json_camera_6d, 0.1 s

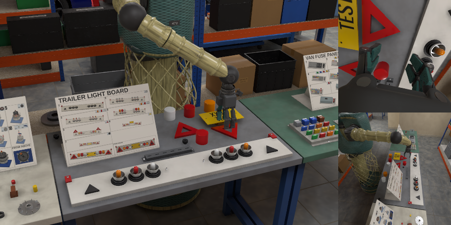R 262 41 1873, 0 88 47, 27 45 -85, 75. Base. Camera 1058, 1 -87 -49
{"arm": {"position": [0.262, 0.041, 1.873], "rotation": [0.962, -0.134, 0.240, 0.275, 0.454, -0.848], "gripper": 0.075}, "base": [0.000, 0.000, 0.000]}

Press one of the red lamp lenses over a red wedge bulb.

{"arm": {"position": [0.225, 0.016, 1.923], "rotation": [0.968, -0.120, 0.219, 0.249, 0.472, -0.845], "gripper": 0.084}, "base": [0.000, 0.000, 0.000]}
